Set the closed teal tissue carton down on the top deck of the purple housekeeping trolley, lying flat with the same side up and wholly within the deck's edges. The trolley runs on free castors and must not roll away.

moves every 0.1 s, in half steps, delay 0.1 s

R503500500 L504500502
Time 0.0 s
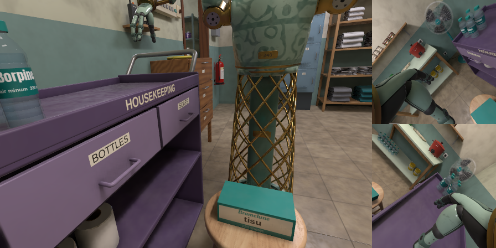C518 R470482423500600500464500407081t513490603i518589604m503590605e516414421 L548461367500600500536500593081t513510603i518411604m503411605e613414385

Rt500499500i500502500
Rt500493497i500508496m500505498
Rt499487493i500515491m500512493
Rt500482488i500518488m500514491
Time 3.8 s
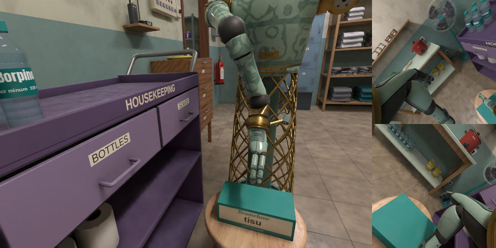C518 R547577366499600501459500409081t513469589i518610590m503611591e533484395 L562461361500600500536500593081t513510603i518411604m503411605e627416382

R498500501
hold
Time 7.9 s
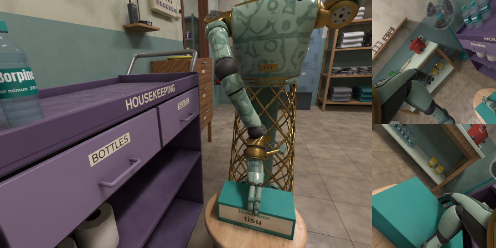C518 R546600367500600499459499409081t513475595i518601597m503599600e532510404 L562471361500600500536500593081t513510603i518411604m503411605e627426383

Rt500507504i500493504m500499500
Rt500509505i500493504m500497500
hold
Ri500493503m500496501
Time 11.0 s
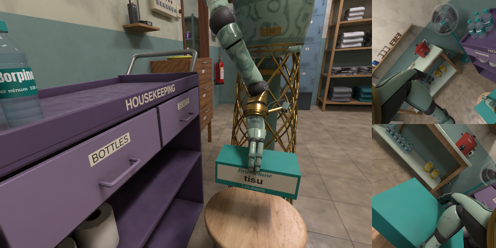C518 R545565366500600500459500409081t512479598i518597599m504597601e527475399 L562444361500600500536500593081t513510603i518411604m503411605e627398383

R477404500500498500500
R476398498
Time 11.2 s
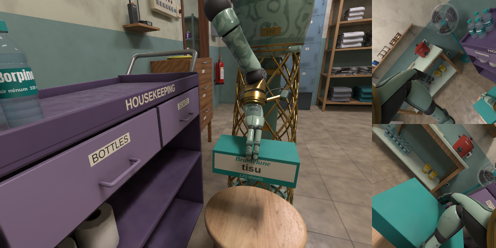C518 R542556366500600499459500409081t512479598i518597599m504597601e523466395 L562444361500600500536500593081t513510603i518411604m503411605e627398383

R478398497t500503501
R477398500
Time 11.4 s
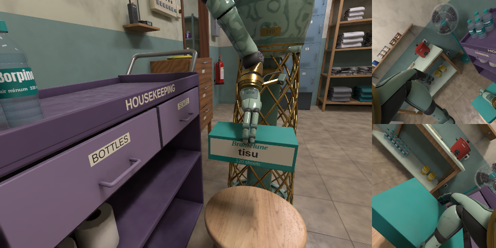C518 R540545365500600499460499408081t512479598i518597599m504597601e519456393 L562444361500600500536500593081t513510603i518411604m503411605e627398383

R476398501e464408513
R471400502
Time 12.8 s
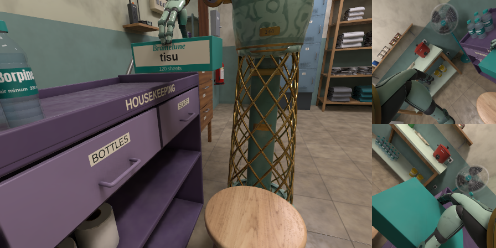C518 R494490380501600499463499407081t513480598i518598599m504597601e490407439 L561443362500600500536500593081t513510603i518411604m503411605e627398383

R406504548
R405502551
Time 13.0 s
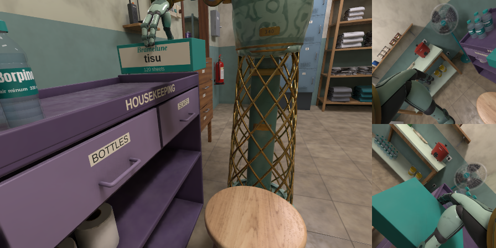C518 R484490385502600499463500407081t513480598i518598599m504597601e489407445 L561443362500600500536500593081t513510603i518411604m503411605e627398382

R404502552t500503501m499495502
R404504552
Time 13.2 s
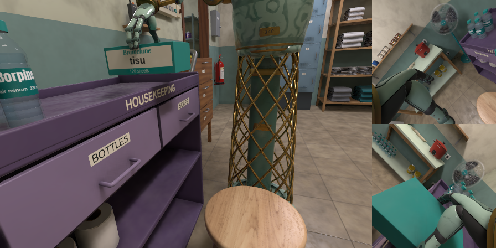C518 R474491390502600499463500407081t513480598i518598599m504597601e488407449 L561443362500600500536500593081t513510603i518411604m503411605e627398382

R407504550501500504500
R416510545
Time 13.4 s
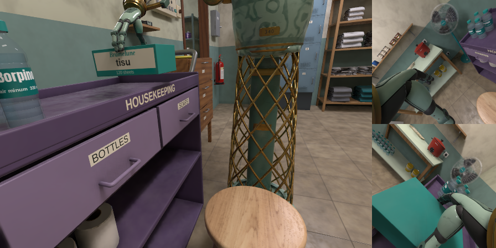C518 R463492395502600499463500407081t514480598i518598599m503597601e488408450 L561443362500600500536500593081t513510603i518411604m503411605e627398382

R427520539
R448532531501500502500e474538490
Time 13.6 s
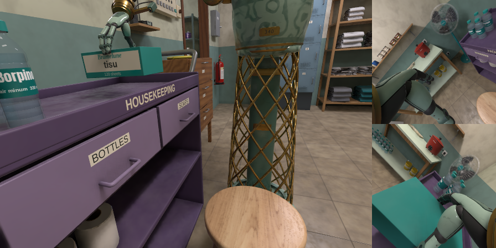C518 R453493400501600499463499407081t514480598i518598599m503597601e486410451 L561443362500600500536500593081t513510603i518411604m503411605e627398382

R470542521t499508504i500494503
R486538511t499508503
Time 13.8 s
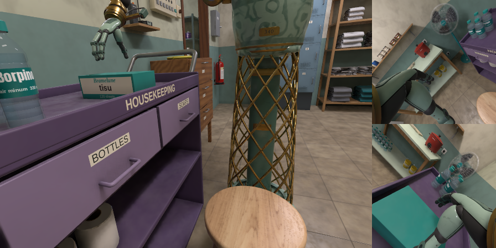C518 R447496403501600499463499407081t513482599i517591602m503593602e483414451 L561443362500600500536500593081t513510603i518411604m503411605e627398382

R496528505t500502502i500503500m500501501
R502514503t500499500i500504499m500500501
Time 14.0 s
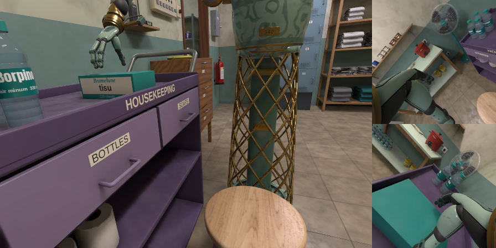C518 R444501405501600499463500407081t513487601i517589603m503593603e481418451 L561443362500600500536500593081t513510603i518411604m503411605e627398382

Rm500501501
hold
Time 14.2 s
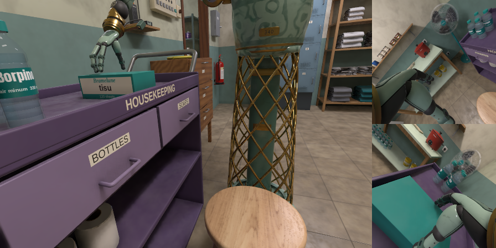C518 R444503405500600499463500407081t513487602i517592603m503593603e480420451 L561443362500600500536500593081t513510603i518411604m503411605e627398382

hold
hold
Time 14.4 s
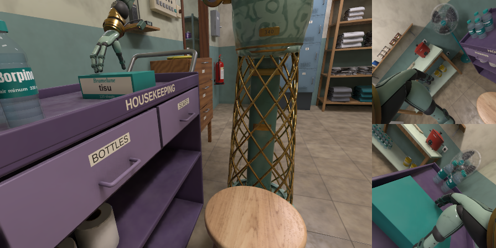C518 R444503405500600499463500407081t513486601i517593602m503594604e480420452 L561443362500600500536500593081t513510603i518411604m503411605e627398382

R509486498t500494497i500507495m500507495
R515476496500502500500t499487493i500516489m501513491
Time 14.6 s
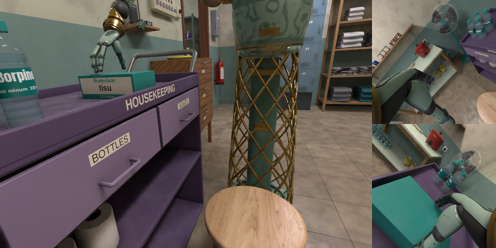C518 R444503405500600499463500407081t513486601i517593602m503594604e480420452 L561443362500600500536500593081t513510603i518411604m503411605e627398382

R522480493500504500500t500484488i500516488m500516488
R527488492500504500500
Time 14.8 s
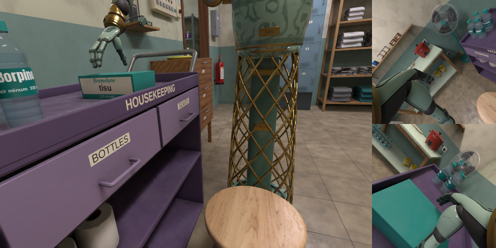C518 R446500404500600499462500407081t512478598i517602596m503602598e481418451 L561443362500600500536500593081t513510603i518411604m503411605e627398382

R519494495m500506495
R509498498
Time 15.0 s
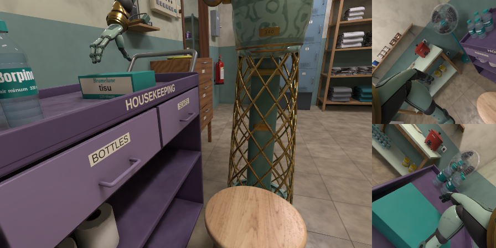C518 R449499403500600500461500408081t513470590i517609590m503610592e482416452 L562443362500600500536500593081t513510603i518411604m503411605e627398382

hold
hold
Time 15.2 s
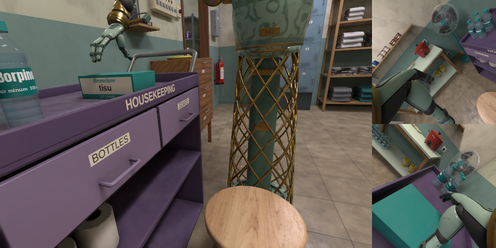C518 R449499403500600500461500408081t513469589i518610590m503611591e482416452 L561443362500600500536500593081t513510603i518411604m503411605e627398382

hold
hold
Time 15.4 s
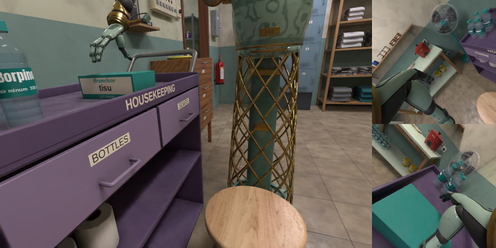C518 R449499403501600499461500408081t513469589i518610590m503611591e482416451 L561443362500600500536500593081t513510603i518411604m503411605e627398382

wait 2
R504498502
R507498502
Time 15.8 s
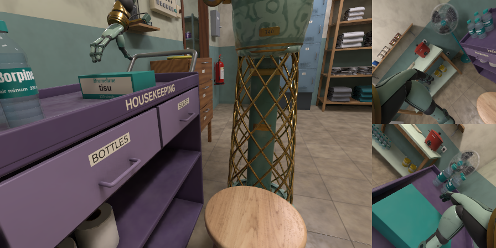C518 R449499403501600499461500408081t513469589i518610590m503611591e482416452 L561443362500600500536500593081t513510603i518411604m503411605e627398382

hold
hold
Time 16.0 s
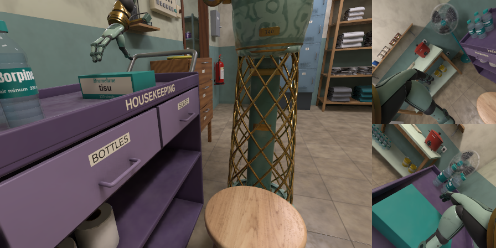C518 R449499403501600499461500408081t513469589i518610590m503611591e482415452 L561443362500600500536500593081t513510603i518411604m503411605e627398382

hold
R501516502
R500532500
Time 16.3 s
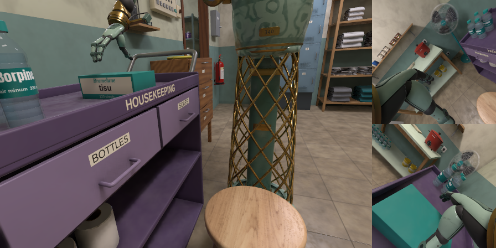C518 R449499403501600499461500408081t513469589i518610590m503611591e482415452 L561443362500600500536500593081t513510603i518411604m503411605e627398382

R500536500
R501532502501500502500t500501501m500499500
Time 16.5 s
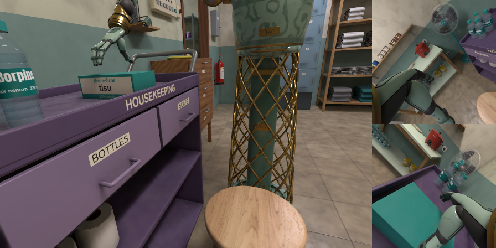C518 R449502402501600500461500408081t513469589i518610590m503611591e481419452 L562443362500600500536500593081t513510603i518411604m503411605e627398382

R502524503t500503503i500498502m500498501
R504514502t500501502
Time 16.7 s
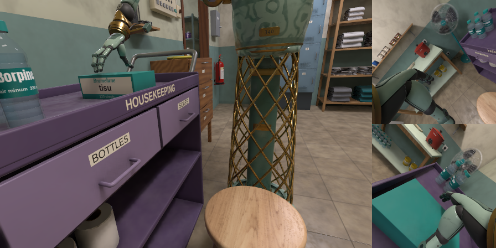C518 R449506402500600500461500408081t513469589i518610590m503610591e479422453 L561443362500600500536500593081t513510603i518411604m503411605e627398382

R504504502500500500500t500502501
R504500502t500499500i501500500m500501500
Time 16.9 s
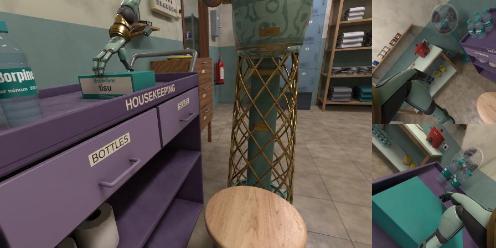C518 R449508402500600500461500408081t513471591i517609591m503609592e478423453 L561443362500600500536500593081t513510603i518411604m503411605e627398382

Rt500500499m500500501
Rt500502502i500496503m500496503
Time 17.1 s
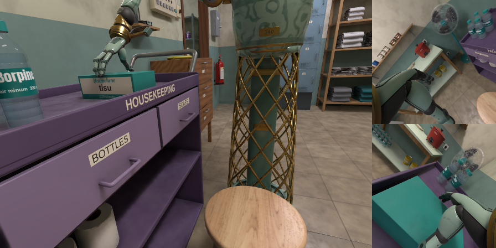C518 R449508402500600500461500408081t513471591i518608591m503609592e478424453 L561443362500600500536500593081t513510603i518411604m503411605e627398382

Rt500504503m500494504
Ri500496503m500494504
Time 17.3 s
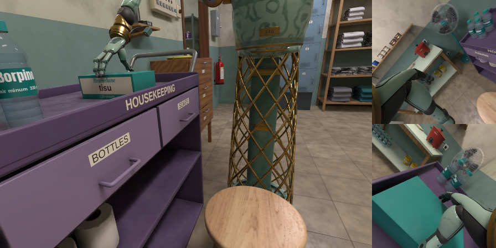C518 R449508402500600500461500408081t513471591i518607592m503608594e478424453 L561443362500600500536500593081t513510603i518411604m503411605e627398382

Rt500503503i500496504m500495504
Ri500496503m500496503
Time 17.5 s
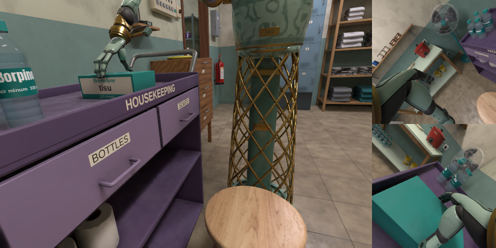C518 R449508402500600500461500408081t513474593i518605594m503604596e478424453 L561443362500600500536500593081t513510603i518411604m503411605e627398382

Rt500502501i500495503m500495503
Rt500503501i500495503m500495503
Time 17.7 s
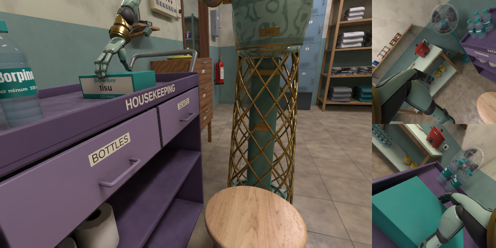C518 R449508402500600500461500408081t513475595i518602596m503602598e478424453 L561443362500600500536500593081t513510603i518411604m503411605e627398382

Rt500503502i500499500m500495503
Rt500499500m500501500
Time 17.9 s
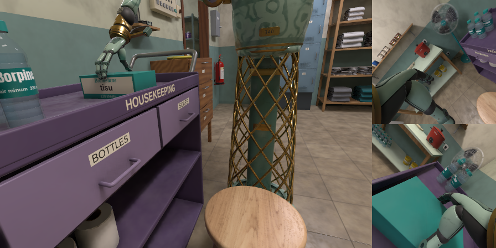C518 R449508402500600500461500408081t513476595i518600597m503599599e478424453 L561443362500600500536500593081t513510603i518411604m503411605e627398382

Rt500501501i500499500m500500499
Rt500505502i500496502m500499499
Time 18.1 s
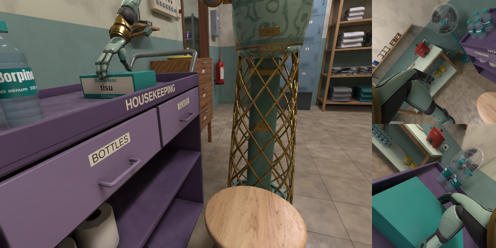C518 R449508402500600500461500408081t513475595i518600597m503600600e478424453 L561443362500600500536500593081t513510603i518411604m503411605e627398382

Rt500507503i500495502m500497500
Ri500495502m500497501
Rt499506503i500494503m500495502
hold
Rt500506503
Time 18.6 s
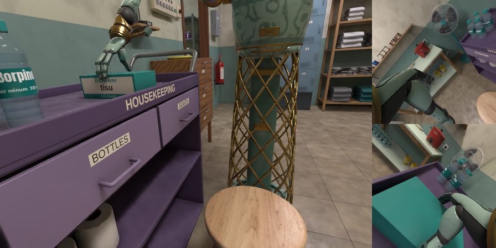C518 R449508402500600500461500408081t513479597i518598598m503598600e478424453 L561443362500600500536500593081t513510603i518411604m503411605e627398382

Ri500494503m500496502
hold
R503496500
R503490500
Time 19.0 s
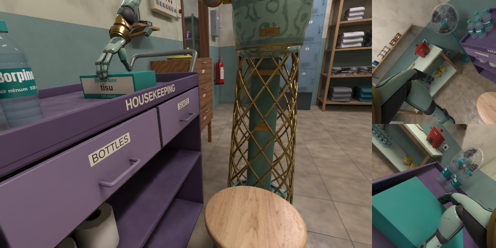C518 R449508402500600500461500408081t513480597i518598598m503598600e478424453 L561443362500600500536500593081t513510603i518411604m503411605e627398382

R504482502
R505472504
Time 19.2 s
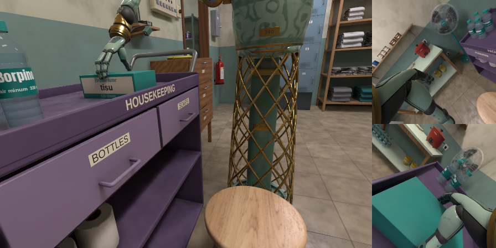C518 R449508402500600500461500408081t514480598i518598598m503598600e479423452 L561443362500600500536500593081t513510603i518411604m503411605e627398382

R505468504
R504468502
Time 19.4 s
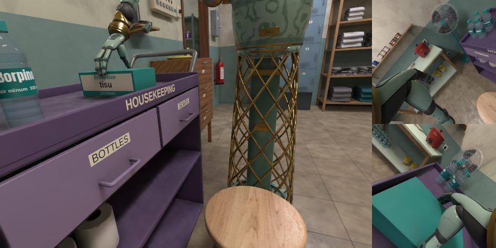C518 R449505402500600500461500408081t514480598i518598598m503598600e480420452 L561444361500600500536500593081t513510603i518411604m503411605e627398382

R504480502t498503501m500495501
hold
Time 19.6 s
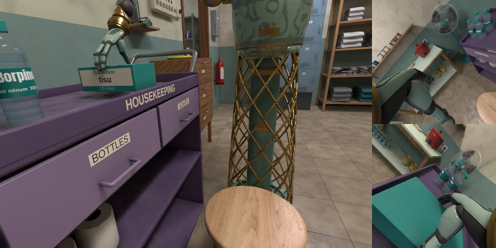C518 R449502402500600500461500408081t514480598i518599598m503598600e481418452 L561443362500600500536500593081t513510603i518411604m503411605e627398382

hold
hold
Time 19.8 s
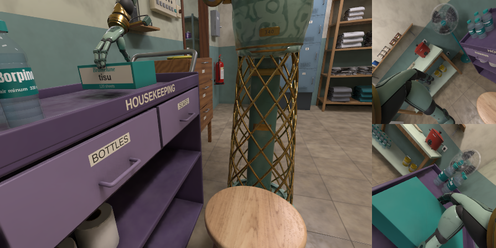C518 R449501402500600500461500408081t513480598i518599598m503598600e481417451 L562443362500600500536500593081t513510603i518411604m503411605e627398382

R494500505
R486502508498498501500
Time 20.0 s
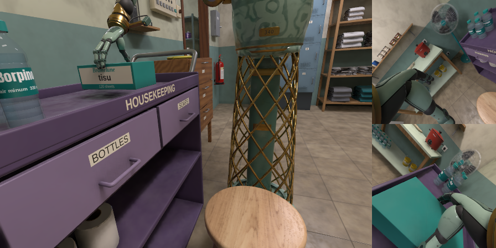C518 R449501402500600500461500408081t513480598i518598598m503598600e481417451 L561443362500600500536500593081t513510603i518411604m503411605e627398382

R485514509498496501500
R486524511500496500500
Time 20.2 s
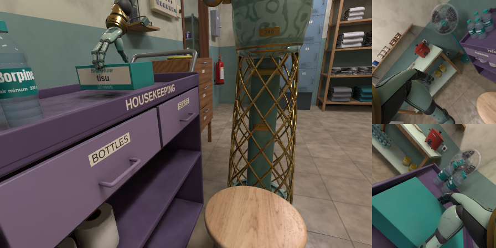C518 R447501403500600500461500408081t513480598i518598598m503598600e481418451 L561443362500600500536500593081t513510603i518411604m503411605e627398382

R493526508
R500524503
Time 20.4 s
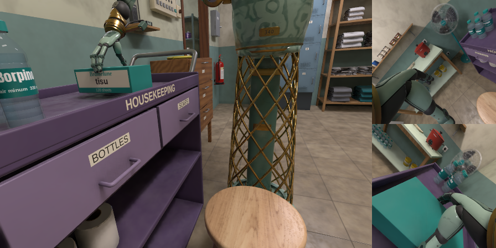C518 R445504404501600500463500407081t513480598i518598598m503598600e479421452 L561443362500600500536500593081t513510603i518411604m503411605e627398382

R503514500
R504506502
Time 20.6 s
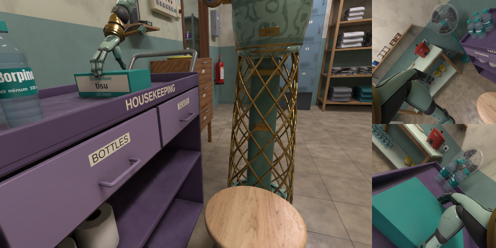C518 R444507404501600500463500407081t513480598i518598598m503598600e478424452 L561443362500600500536500593081t513510603i518411604m503411605e627398382

hold
Rt500502501i499493503
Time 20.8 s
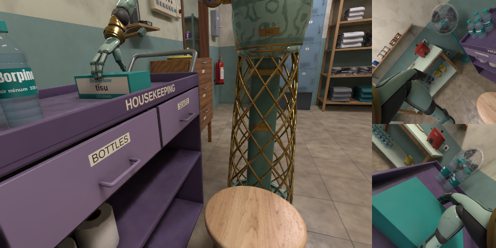C518 R444508404500600500463500407081t513480598i518599598m503598600e478424452 L561443362500600500536500593081t513510603i518411604m503411605e627398382

R504500502
hold
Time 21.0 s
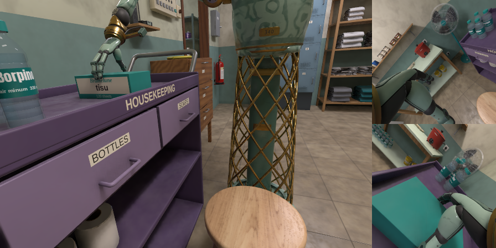C518 R445508404500600500463500407081t513480598i518598598m503598600e478425452 L562443362500600500536500593081t513510603i518411604m503411605e627398382

Rt497502501i500495502m500496501
Rt499501501i500498501m500499501
Rt499500499i500501499m500501499
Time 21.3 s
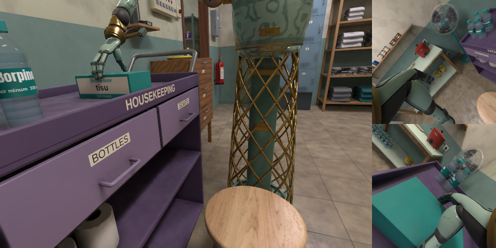C518 R445508404500600500463500407081t513480598i518598598m503598600e478425452 L561443362500600500536500593081t513510603i518411604m503411605e627398382

Rt501498498i500502498m500502498
Rt501497498i500503498m500503498
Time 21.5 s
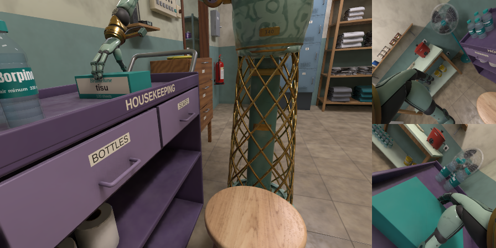C518 R445508404500600500463500407081t513479598i518599598m503599600e478425452 L561443362500600500536500593081t513510603i518411604m503411605e627398382

Rt499498499
Rt500496497i500504497m500505496
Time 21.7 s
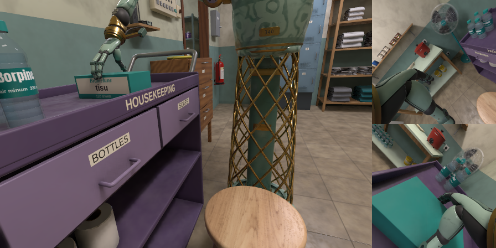C518 R444508404501600500463500407081t513478596i518601596m503600599e478425452 L561444362500600500536500593081t513510603i518411604m503411605e627398382

hold
Ri500502498
